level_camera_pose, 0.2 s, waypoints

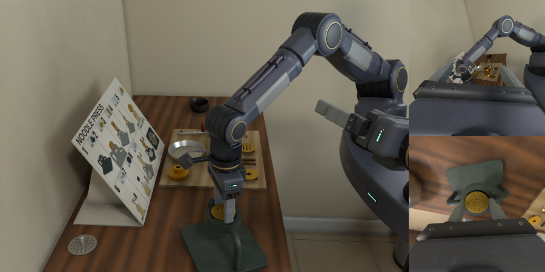R 44 599 707, 0 100 0, -28 0 96, 56. L 233 273 552, -39 7 92, 88 31 35, 110. Base. Camera 731, 0 50 87, 100 0 0
R511650427500600500472500596056 L558568388461507592588531535110 B500500500

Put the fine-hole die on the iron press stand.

R511651427500600500472500596045
